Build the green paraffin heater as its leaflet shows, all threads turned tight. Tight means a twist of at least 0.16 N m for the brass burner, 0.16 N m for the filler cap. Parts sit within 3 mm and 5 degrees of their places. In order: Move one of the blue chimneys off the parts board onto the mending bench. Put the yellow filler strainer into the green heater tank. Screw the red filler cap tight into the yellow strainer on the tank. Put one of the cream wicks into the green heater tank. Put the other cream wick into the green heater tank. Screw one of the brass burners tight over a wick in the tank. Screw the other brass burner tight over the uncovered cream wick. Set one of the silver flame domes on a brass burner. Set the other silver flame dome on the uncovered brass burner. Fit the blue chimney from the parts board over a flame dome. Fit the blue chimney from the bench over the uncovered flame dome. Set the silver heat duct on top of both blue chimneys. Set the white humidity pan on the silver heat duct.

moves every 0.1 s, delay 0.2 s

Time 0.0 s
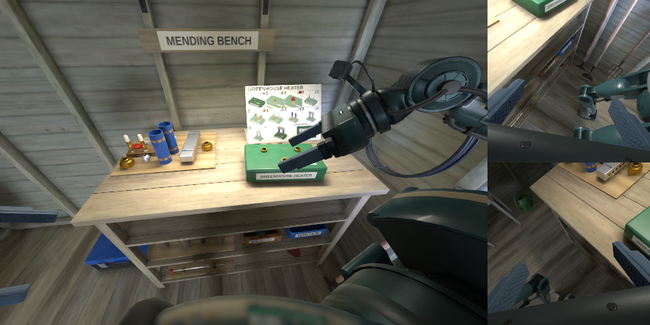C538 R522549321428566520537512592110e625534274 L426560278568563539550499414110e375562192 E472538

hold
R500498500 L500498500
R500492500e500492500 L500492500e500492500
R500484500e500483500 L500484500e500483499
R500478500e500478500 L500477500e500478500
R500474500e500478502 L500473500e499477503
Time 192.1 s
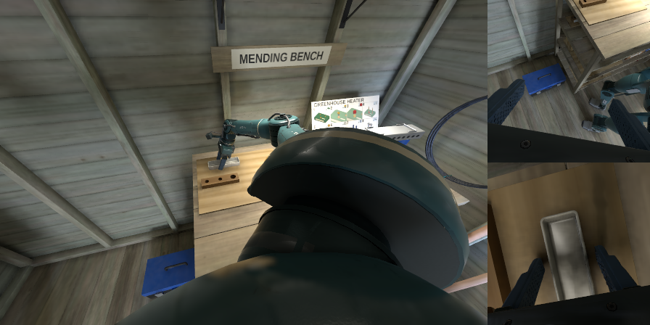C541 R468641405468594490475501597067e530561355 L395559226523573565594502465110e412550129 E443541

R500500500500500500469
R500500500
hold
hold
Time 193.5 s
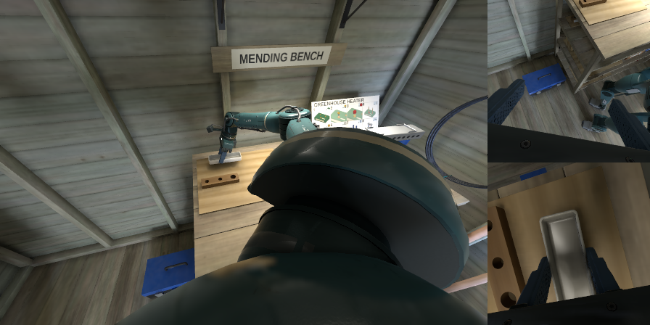C541 R472629405467594494482500598044e537556356 L395559226523573565594502465110e412550129 E443541

R541466494499523500500
R543468494499524500500
R544471495500525500500
R545473495500526500500
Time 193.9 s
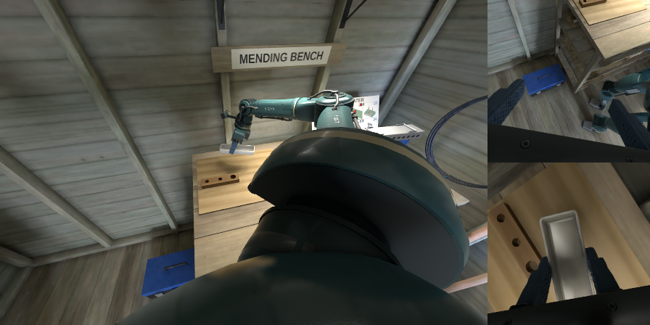C541 R486615403467594503509500600044e558544352 L395559226523573565594502465110e412550129 E443541

R547473494500526500500
R548474494499526500500e533482472
R549476494499527500500
R548477494499527500500
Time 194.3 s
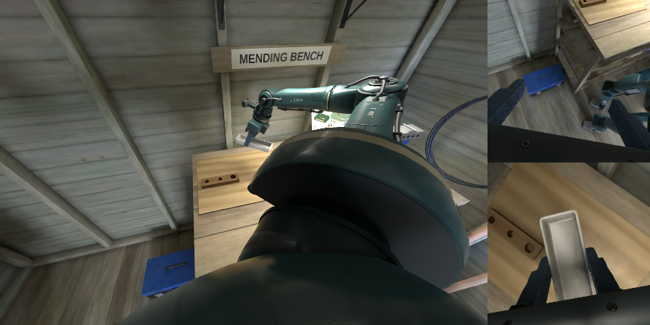C541 R508601401471594517549500587044e575534342 L395559226523573565594502465110e412550129 E443541

R549476494500527499500
R549477493500527499500e521484469
R551478493500528500500e519487469
R551479493500528500500
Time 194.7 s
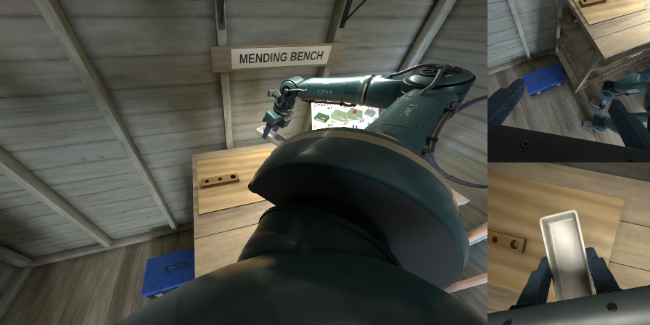C541 R526592399478594526576500565044e587526329 L395559226523573565594502465110e412550129 E443541

R551480493499527500500
R551480493500527500500
R551480492500528500500
R552481491500528499500e506488476
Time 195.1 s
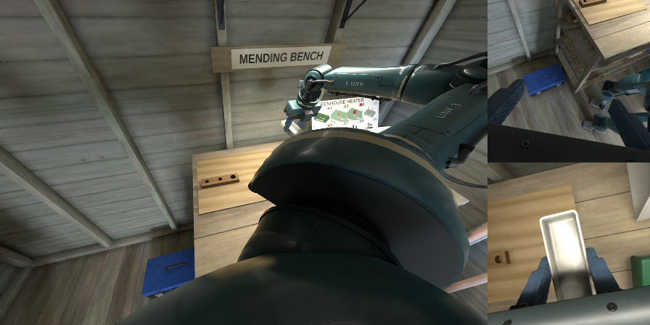C541 R550582396492594533597500524044e594520316 L395559226523573565594502465110e412550129 E443541

R552481492500528499500
R552482492500528500500
R553483491500528500500
R553484491500528499500
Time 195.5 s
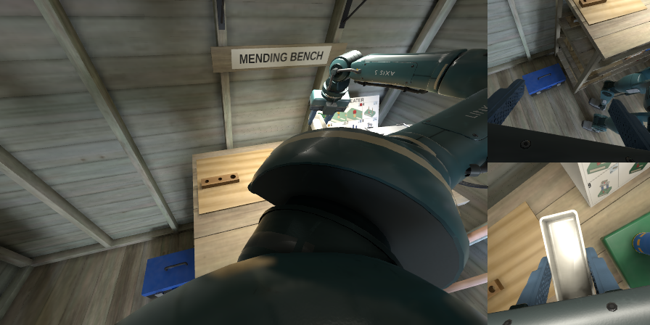C541 R569574393505594534599499488044e597514305 L395559226523573565594502465110e412550129 E443541

R553484490499529499500e499491491
R552485490500529500500
R553487490500529500500
R553488489500529499500
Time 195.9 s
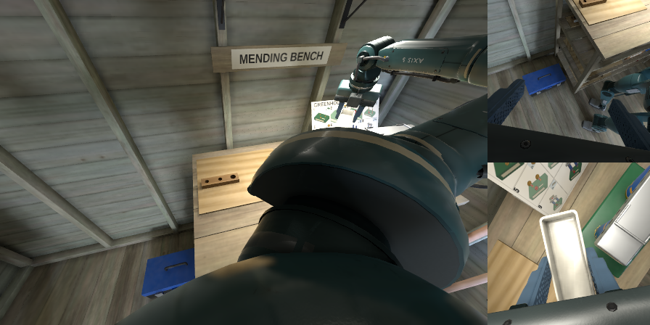C541 R595566389521594528583499444044e597509300 L395559226523573565594502465110e412550129 E443541

R554489489500529499500
R553492489500529500500
R552497490500529500500e498505513
R548502490500527499500
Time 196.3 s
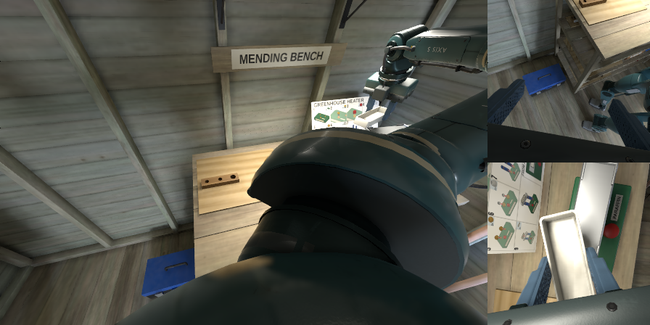C541 R618561385531594517551499414044e595507300 L395559226523573565594502465110e412550129 E443541

R535509493500519499500
R521513495500511499500
R509510498500505499500
hold
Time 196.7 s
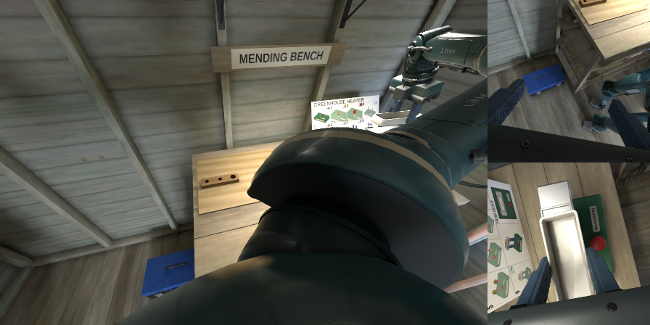C541 R636563381535593506520499402044e594509305 L395559226523573565594502465110e412550129 E443541

hold
R499500500
R500501501
R505504507
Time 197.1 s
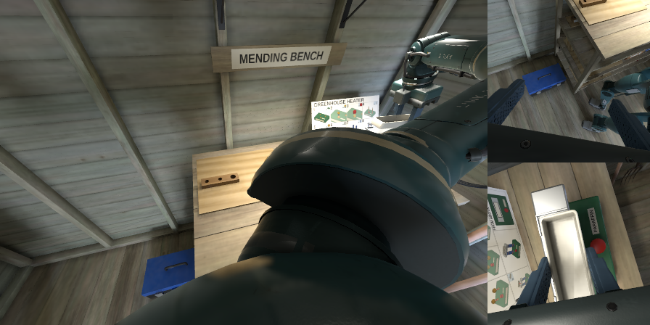C541 R637565381536593505517499401044e595510306 L395559226523573565594502465110e412550129 E443541

R509507513
R507511511
R503513506
R501512501500500500500
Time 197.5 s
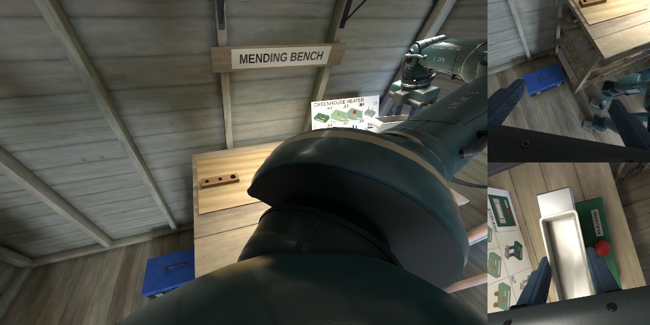C541 R640567385536593505517499401044e594512310 L395559226523573565594502465110e412550129 E443541

R500509500
R500505500
R500502500
hold
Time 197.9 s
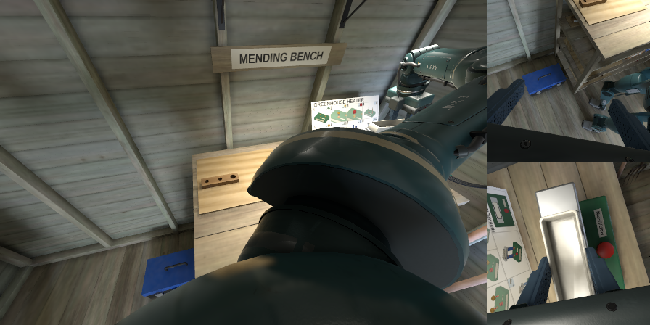C541 R640572385536593505517499402044e594515312 L395559226523573565594502465110e412550129 E443541

hold
R500501500
R500503500500500500513
hold
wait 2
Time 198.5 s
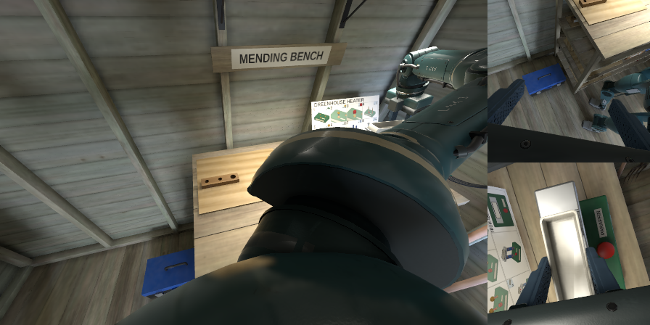C541 R640573385536593505517499401049e594515312 L395559226523573565594502465110e412550129 E443541

hold
hold
R498488500
R495477500500499500500
R483471499500497500500
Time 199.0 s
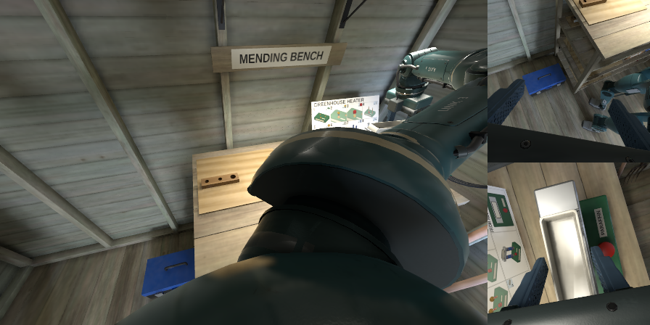C541 R640573385536593505517499402057e594515312 L395559226523573565594502465110e412550129 E443541

R468472500500494500500
R456478500500493500500e499483484
R450486500500492500500
R447492499500491501500
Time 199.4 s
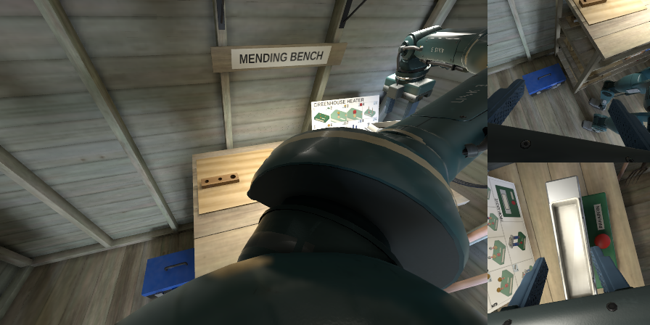C541 R630561385536593507523499403057e593508309 L395559226523573565594502465110e412550129 E443541

R447495499500491501500
R447497500500491500500
R446499500500491500500
R447501500499491501500
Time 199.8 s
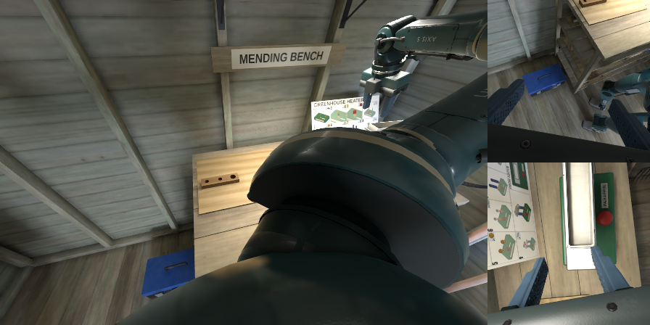C541 R611558385534593511534499406057e592503303 L395559226523573565594502465110e412550129 E443541

R449502499499491501500e498499504
R459503499500493501500e502507505
R472503500500495501500e505512506
R485502500e504509505
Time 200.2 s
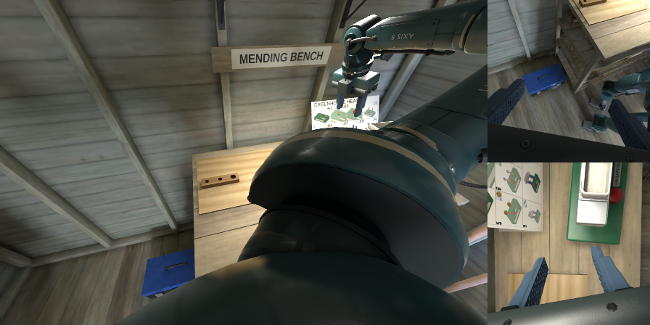C541 R586558384532593516547499412057e590499303 L395559226523573565594502465110e412550129 E443541

hold
R499500500500500500500
hold
hold
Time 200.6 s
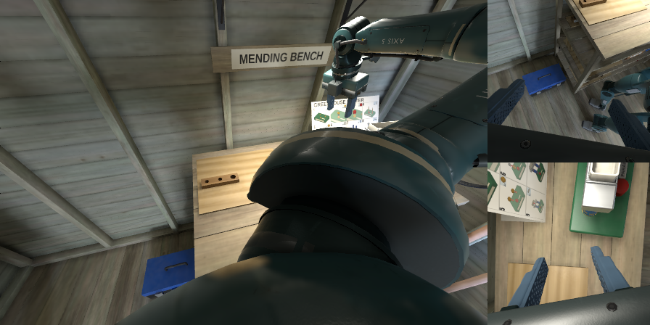C541 R580559384531594517550499413057e592503304 L395559226523573565594502465110e412550129 E443541

hold
hold
hold
hold
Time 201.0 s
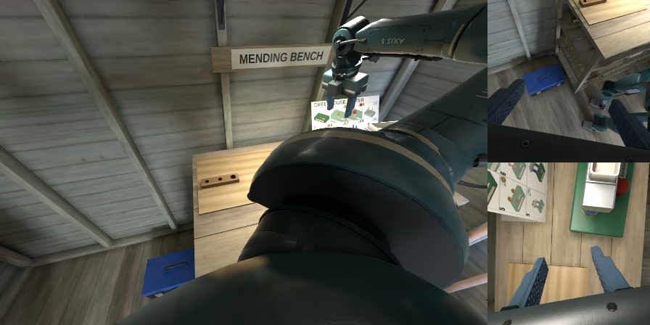C541 R580559384531593517550499413057e592503305 L395559226523573565594502465110e412550129 E443541

hold
hold
hold
hold
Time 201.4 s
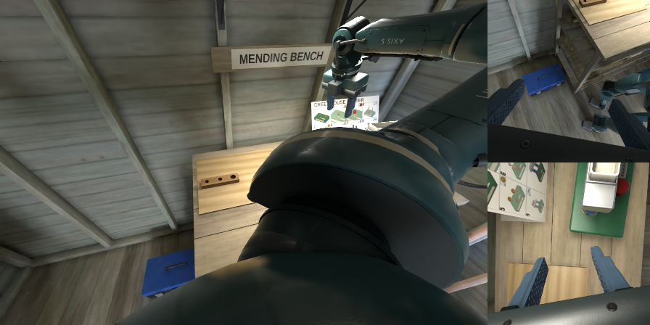C541 R580559384531594517550499413057e592503305 L395559226523573565594502465110e412550129 E443541

done
